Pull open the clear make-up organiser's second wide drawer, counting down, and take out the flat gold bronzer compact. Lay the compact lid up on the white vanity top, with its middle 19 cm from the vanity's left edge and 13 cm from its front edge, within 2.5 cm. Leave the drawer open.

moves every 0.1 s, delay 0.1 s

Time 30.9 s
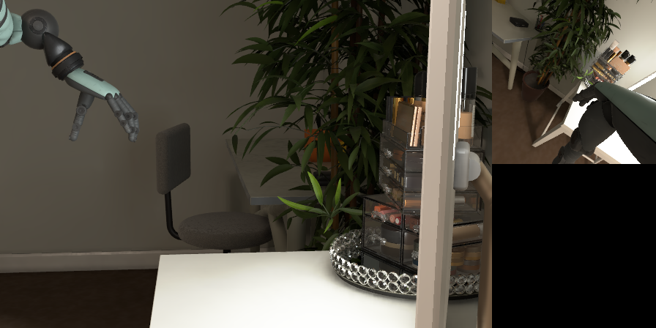C510 R429541572500600500600500509096t515488623i526605624m505606625r484606622l460602603e393470501

hold
Rm500498500
Rm500481499r501490501l500498501
Rm500456485r504458494l505476507
Rm500444462r505437467l511447495
Ri500499500m500457456r504448447l512439467
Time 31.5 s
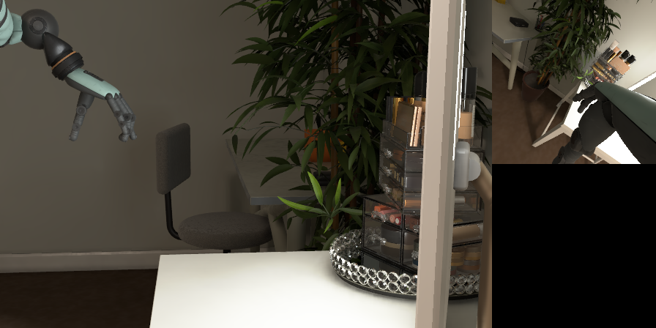C510 R429541572500600500600500509081t515488623i526605624m505562610r488564615l466576610e393470501

Rm500481468r501476456l507460453
Rr500495478l502488465
Ri500501500m500499494r500499493l499501484
Ri500499501m500500495r500500495l500501494
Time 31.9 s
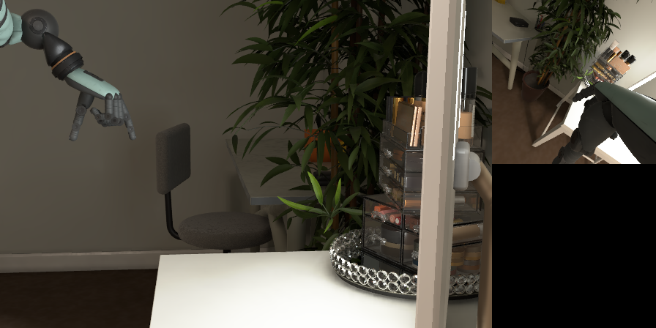C510 R429541572500600500600500509071t515488623i526605624m505543578r489539570l473537564e393470501

R501500500502499499500t500503501i499492501r500501496l500500496
R501501501505496497500t500507501i499488501
R504500499508494495500t500510501i499488500
R509498497512493493500t500511501i499489500
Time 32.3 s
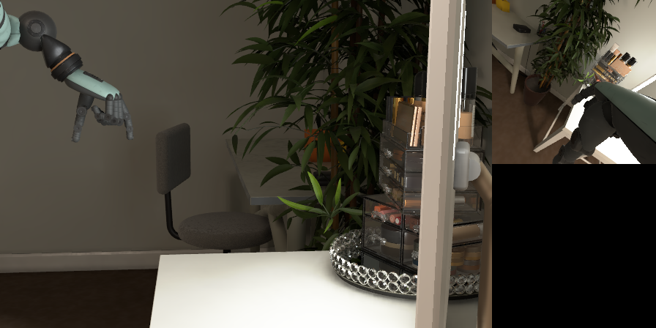C510 R430541572504600507599495514059t515494624i525593626m505544574r489540566l473537560e393476495

R516494493513493491500t500510500i499490500
R521489488513494489500t500511500i499489500
R528483486514495488500t500511500i499489500
R533480482513496487500t500511500i499489500
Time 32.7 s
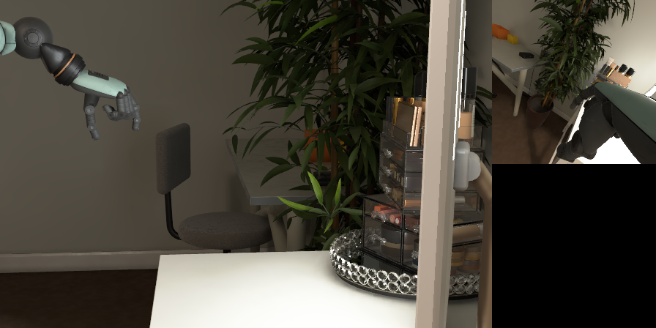C510 R440536568517595528595477520039t515507625i523580626m505544574r489540566l473537560e397489476

R537477481512498487500t500511500i499489500
R539475482510500487500t500509500i499489500
R541475482509501487500t500508500i499489500
R540475483508502487500t500508500i500494500
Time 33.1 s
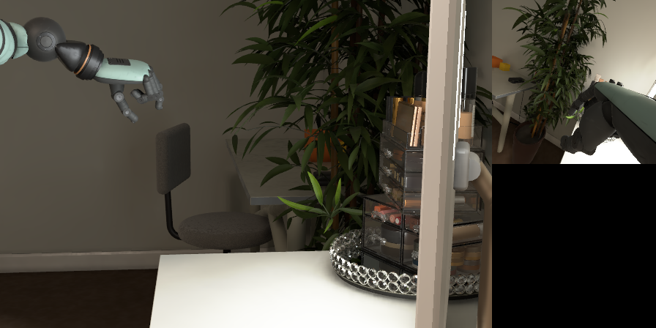C510 R457525561534584542588456516021t515519625i522566626m505544574r489540566l473537560e402495461

R541476483506503487500t500510500i500494500
R541476485506504487500t500511500
R542477486505505487500t500504499i499494499
R542478487504505487500t501514496i499484494m500500497r500500498l500501498
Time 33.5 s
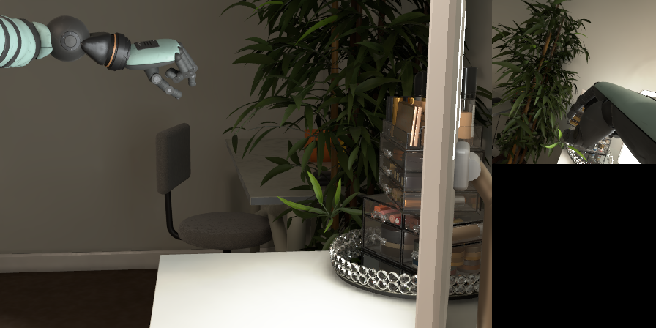C510 R476513554552572546579439507007t515530625i522560626m505544574r489540566l473537560e406496455

R543478489503505487500t500501500i500500499m500499500r500500499l500501500
R544480489502506487500t500501500i500500499m500500501
R545480491502506487500t501508498i500495498m500500499r500500499l500500499
R545481492501505487500t499499501i500504502m500501501r500500501l500499500
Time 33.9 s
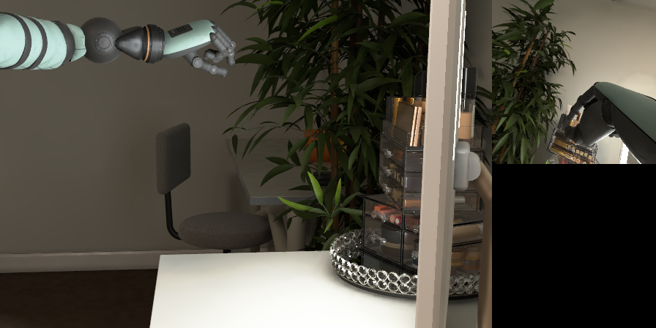C510 R497503550569558544565424499000t516534623i521554623m505543574r489540565l473538559e410495457

R546482493500505488500t500502500i500502501m500501500
R546483494500505488500t499495502i501509503m500500501
R547483494499505489500
R547483494498505489500i500503501
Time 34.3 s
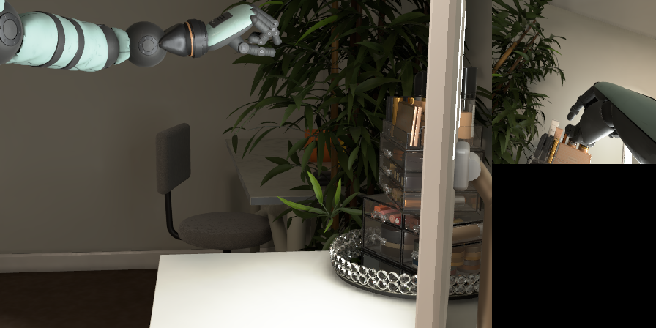C510 R518495547581545538550414495003t515534624i522559625m505544574r489540566l473537559e418493464

R547483495498504489500
R547484494498503489500
R547484494498503489500
R547483495498502489500
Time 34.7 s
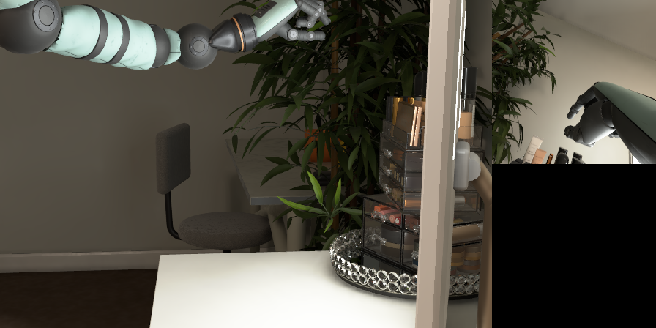C510 R540487544590531532534406495004t515533624i522560626m505544574r489540566l473537559e430487471

R540486496498500490500
R529491497498499492500
R516495499498499495500
hold
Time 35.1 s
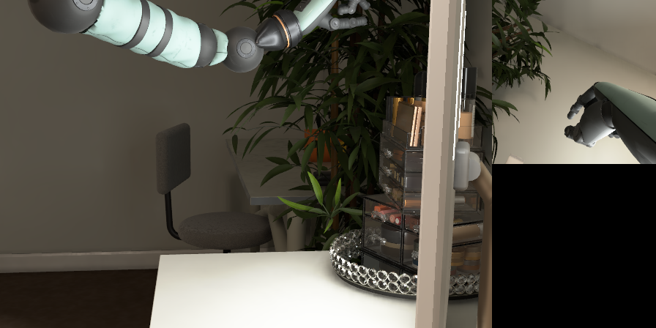C510 R553482543593521531522403498004t515533624i522560626m505544574r489540566l473537559e441481475

hold
hold
R500500500
R500501500
R500504500e500504500
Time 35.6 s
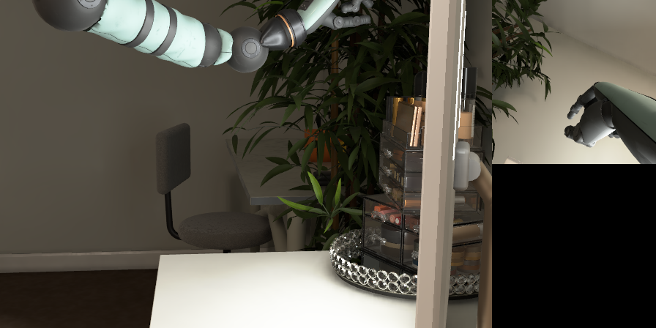C510 R553482543593521531522403499004t515533624i522560626m505544574r489540566l473537559e441481475

R500509500e500510499
R500513499e500514499
R500516499e500517499
R500520500e501519500
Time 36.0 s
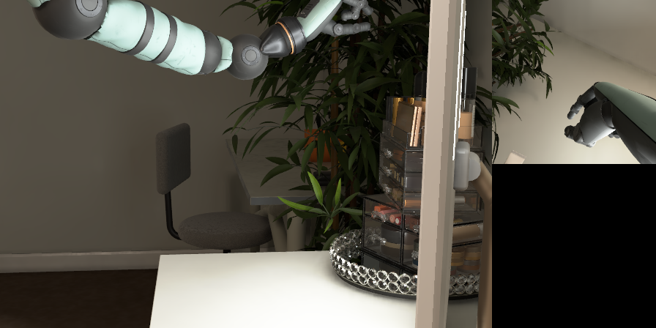C510 R553487543593521531522403499004t515533624i522560626m505544574r489540566l473537559e441487475

R500524500e501519501
R500524500e502518502
R500521500e501519501
R500520501e501519500
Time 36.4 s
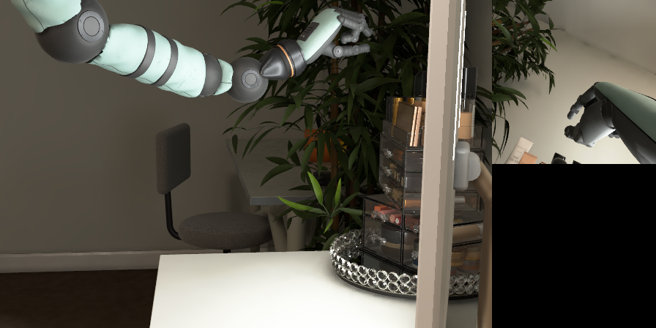C510 R553497543593521531522403499004t515533624i522560626m505544574r489540566l473537559e441495475

R500520501e501520500
R500520500e500520500
R500519500e500520499
R500519500e500520500
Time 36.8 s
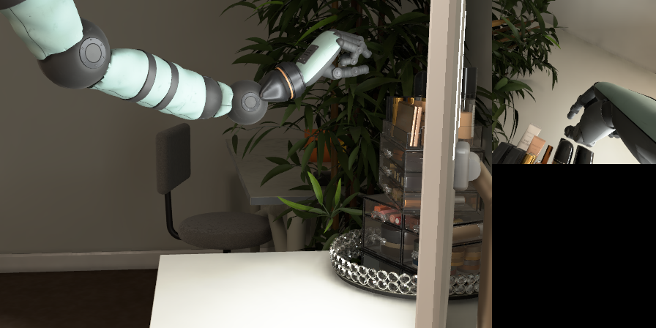C510 R553506543593521531522403499004t515533624i522560626m505544574r489540566l473537559e441504475

R500519500e500520499
R500519500e500520499
R500520500e500520500
R500520500e500520500
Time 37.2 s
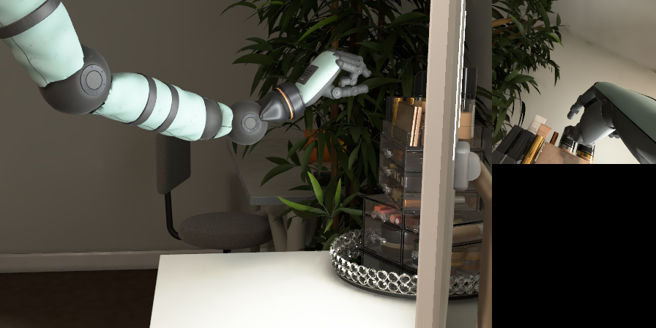C510 R553515543593521531522403499004t515533624i522560626m505544574r489540566l473537559e441513475

R500520500e501520500
R500520500e500520500
R500519500e500520499
R500519500e500520500
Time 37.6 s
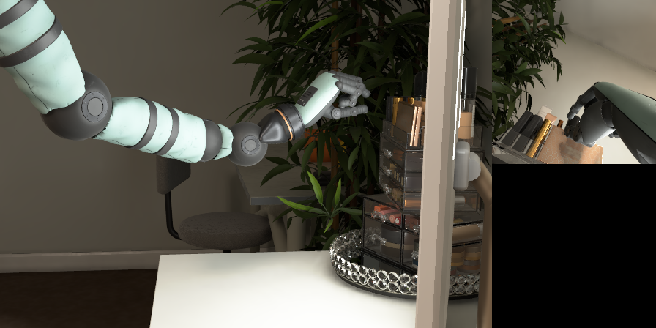C510 R553524543593521531522403499004t515533624i522560626m505544574r489540566l473537559e441522475

R500521500e501520500
R500520500e500520500
R500518500e500520499
R500519500e500520499
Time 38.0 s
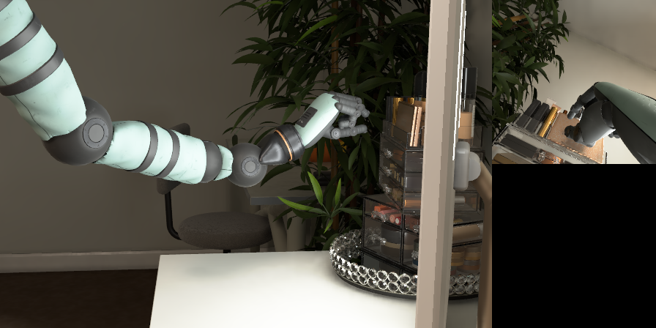C510 R553533543593521531522403499004t515533624i522560626m505544574r489540566l473537559e441531475

R500521500e500520500
R500521500e500520500
R500519500e500520500
R500519500e500520500
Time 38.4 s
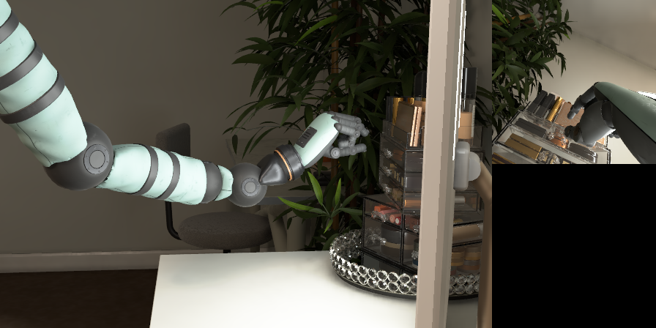C510 R553542543593521531522403499004t515533624i522560626m505544574r489540566l473537559e441540475

R500520500e500520500
R500519500e500520499
R500515500e499521498
R500512500e499519498
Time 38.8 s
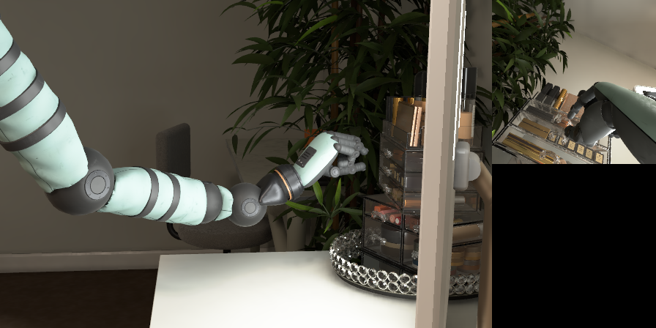C510 R553550543593521531522403499004t515533624i522560626m505544574r489540566l473537559e441549475

R500508500e500512499
R500503500
hold
hold
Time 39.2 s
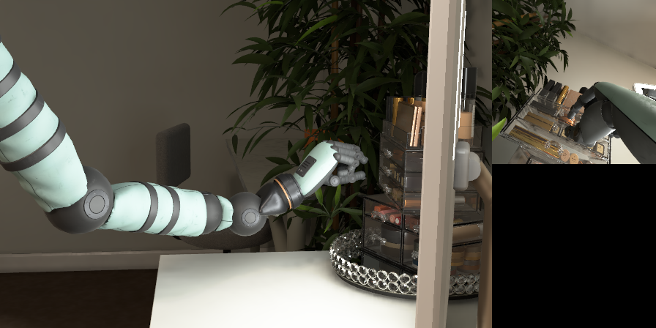C510 R553552543593521531522403499004t515533624i522560626m505544574r489540566l473537559e441552475

hold
hold
R504501501
R509501502
R514501503
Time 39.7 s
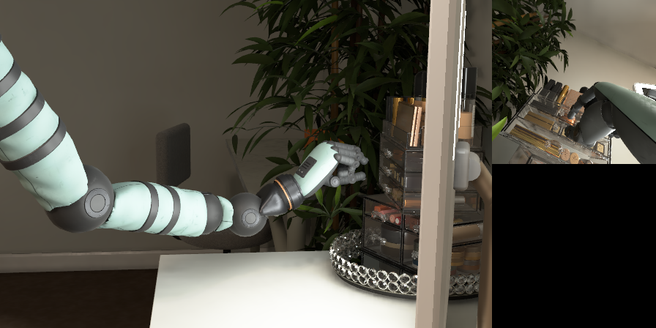C510 R554553543593521531522403499004t515533624i522560626m505544574r489540566l473537559e442551476

R517502504500501500500
R518502505
R517501506501501500500
R512502504
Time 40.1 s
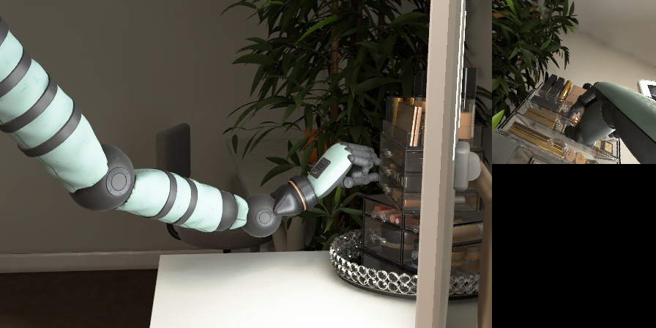C510 R562554545593520530522402498004t515533624i522560626m505544574r489540566l473537559e452540484

R507501503
hold
hold
hold
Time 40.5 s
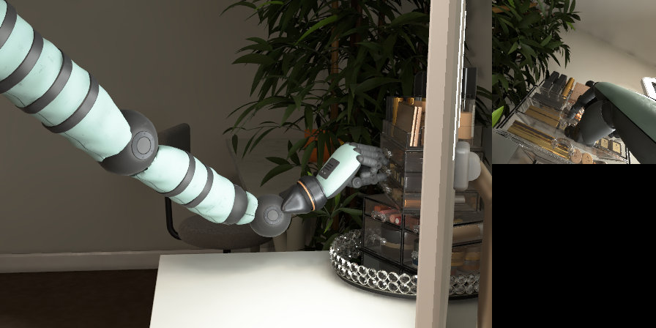C510 R564554546593520530522402497003t515533624i522559625m505544574r489540566l473537559e455534488

Rt500504500i500498500
Rt500506500i500496500
hold
Rt500505500i500501500
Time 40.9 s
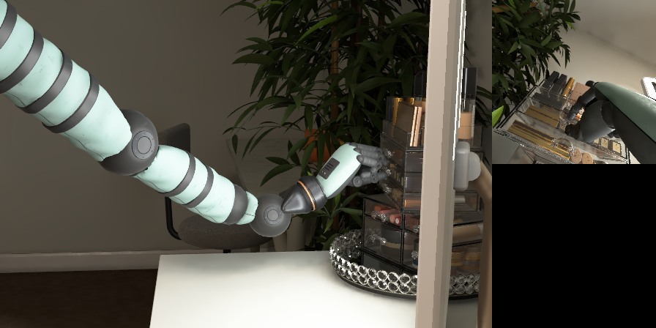C510 R564554546593520530522402497000t515538625i521557625m505544574r489540566l473537559e455533488

Rt500505500
Rt501505498i500495498
Rt502514494i499483494m500500498r500500498l500501498
Rt503523489i498474488m500500497r500500497l500500497
Rt504526487i498473486m500500497
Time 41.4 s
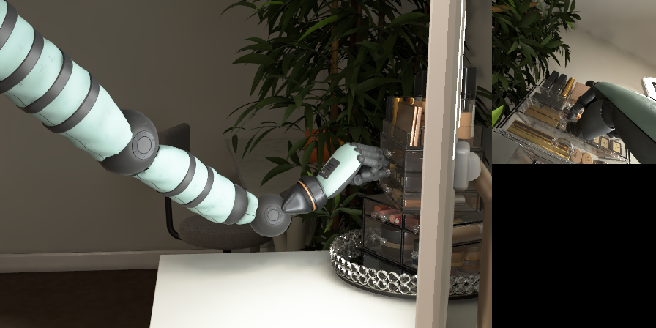C510 R565554546593520530522402497000t514540624i521555625m505544572r489540564l473538557e455533488

Ri498475487m500500497r500500497l500500498
R500501499m500500497r500500497l500500498
Rm500500497l500500498
Rm500500497r500500497l500500498
hold
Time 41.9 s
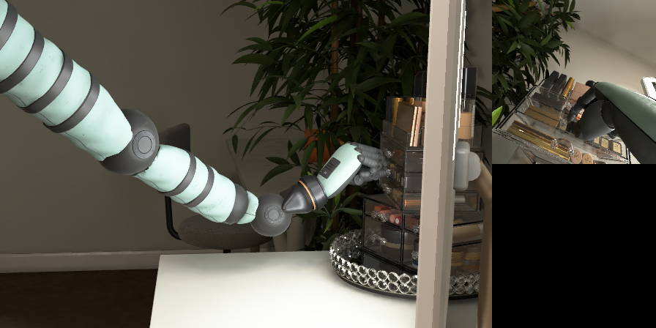C510 R565554546593520530522403497000t514541624i521554625m505544568r489540561l473537555e455533488

Rm500500497r500501497l500501498
hold
Rm500500497r500501498l500501498
R499501499e497506496
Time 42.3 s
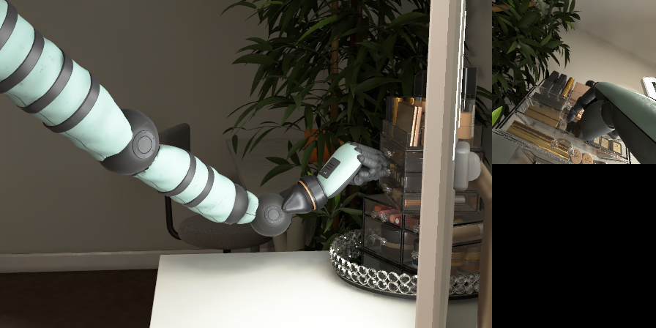C510 R565554546593520530522403497000t514541624i521554625m505544565r488541557l473538552e455533488

R497501499e493512493
R494502500m500501499r500501499l500501499e489516491
R490501500e486519490
R483501500499500500500
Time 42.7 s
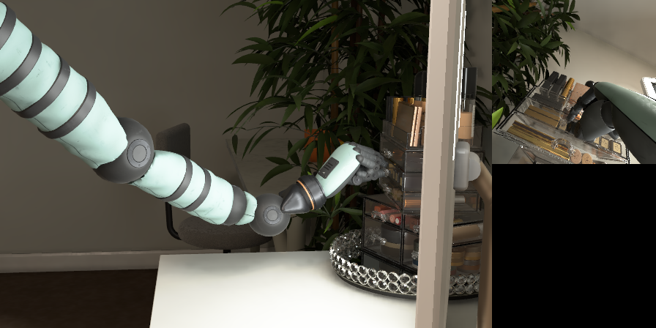C510 R563554546593520530522403497000t514541624i521554625m505544563r488542556l472539551e452539485

R476501500
R471501501
R467501501
R466501501
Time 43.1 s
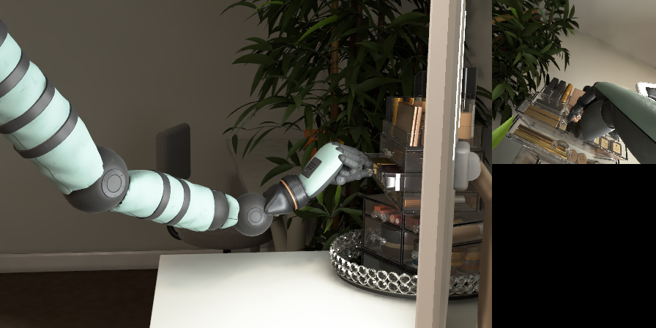C510 R553554546593521530522403498000t514541624i521554625m505545563r488542556l472540551e441550479

R469501501
R476501501
R483501501
R490501501
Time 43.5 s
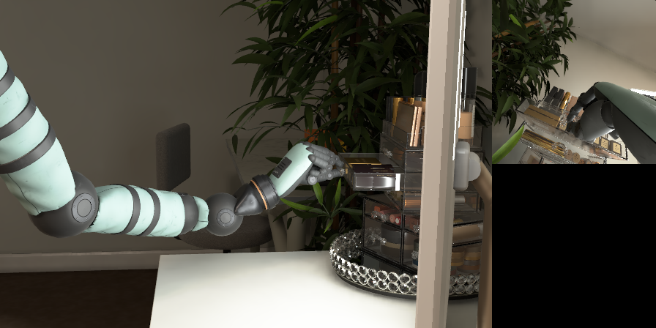C510 R541554547593520530522403498000t514541624i521555625m505545563r488542556l472540551e433555475

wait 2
R499501500
hold
Rt502514495i499487495
Rt500499500i500499500
Ri500501500
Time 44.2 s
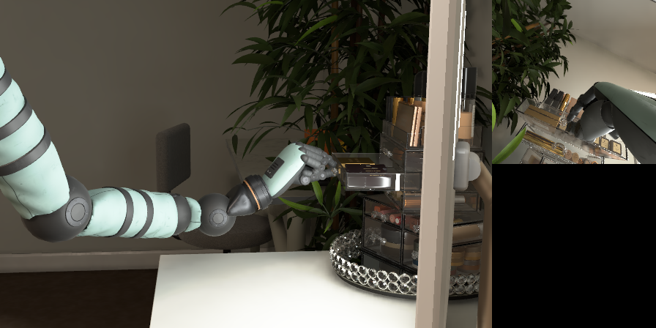C510 R540554547593520530522402498000t514540624i521555625m505545563r488542556l472540551e432555475

hold
Rt500500499i500500499
Rt500499500i500500499
Rt500494500i500503500m500500501
Rt501489501i501509500m500499505r500498505l500499504
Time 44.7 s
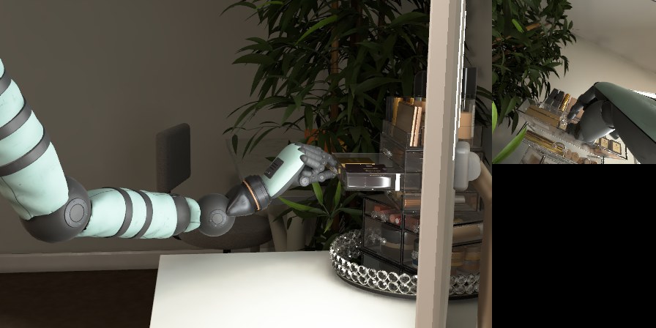C510 R540554547593521530522403498000t514538624i521558625m505545563r488542556l472540551e432556475

Rt501487500i502514500m500500506r500497506l500499505
Rt501487500i502519499m500500506r500498507l500499506
Rt500488500i502521499m500500506r500500505l500499505
Rt500488500i501512500m500499505r500500504
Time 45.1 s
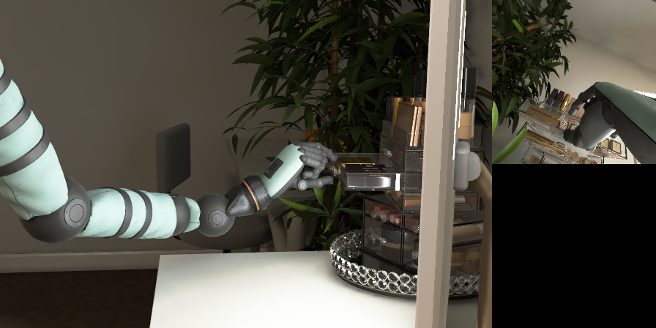C510 R540554547593521530522403498020t515524624i523575624m505544569r489540563l473538556e432556475

Rt500488500i501507501
Rt500488500i500505501m500500502l500500501
Rt500488500i501507501
Rt500488500i501509500
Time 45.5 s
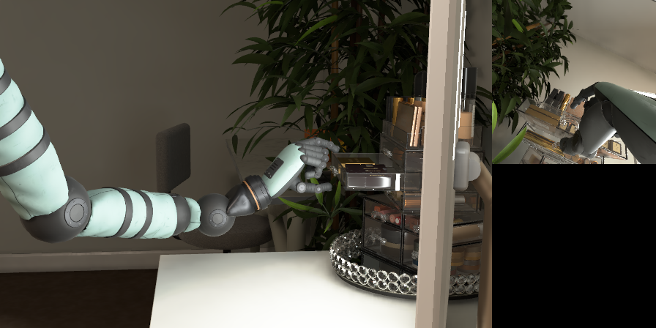C510 R540554547593521530522403498040t515510624i524586625m505544574r489540566l473538559e432556475

Rt500490500i501509500
Ri500505500
hold
hold
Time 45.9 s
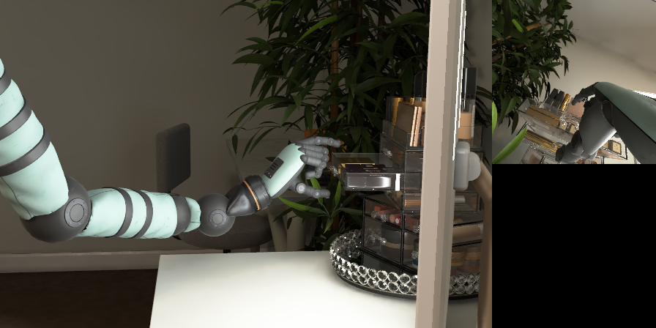C510 R540554547593521530522403498057t515498624i525595625m505544574r489540566l473538559e432556475

Ri500499500
hold
R497500500
R492500499
R488500499500500501500
R485498500500500502500
R489493502498501506500
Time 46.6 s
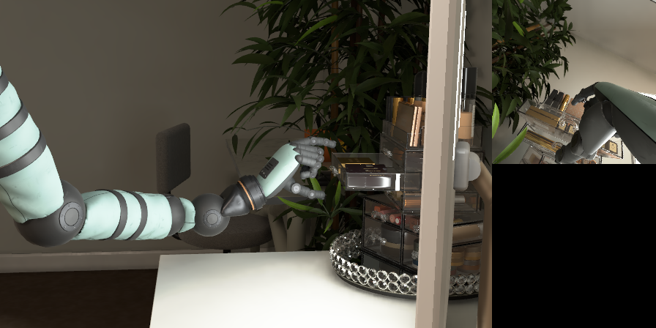C510 R536554546593522530523403498056t515498624i525595625m505544574r489540566l473538559e429558472

R497486506496501512500
R502481510496501515500
R504480511496502516500
R504480511495502517500
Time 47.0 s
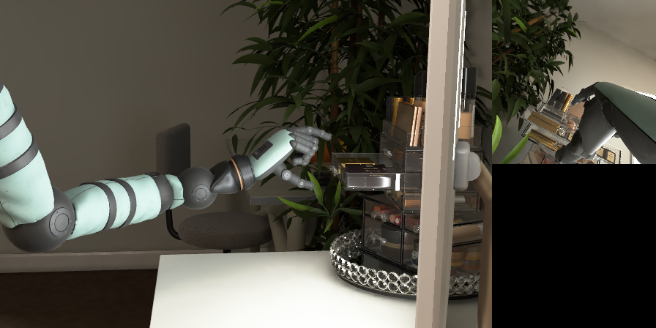C510 R534548549588540527541409502056t515498624i525595625m505544574r489540566l473538559e428557474

R504480511495501517500
R505483510495501517500
R507486509495501517500
R509489508496501517500
